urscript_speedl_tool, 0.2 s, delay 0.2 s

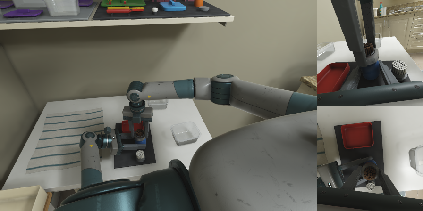R -87 673 597, 0 100 0, 100 0 -9, 58. L -81 728 599, 88 37 31, 33 0 -94, 57. Camera 762, 1 63 78, 100 -1 0

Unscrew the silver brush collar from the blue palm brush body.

speedl(in_tool([0.000, 0.000, -0.002, 0.00, 0.00, -1.83]), a=5) # right
rq_move(159) # right
speedl(in_tool([0.000, 0.000, 0.000, 0.00, 0.00, 0.00]), a=5) # left
rq_move(162) # left
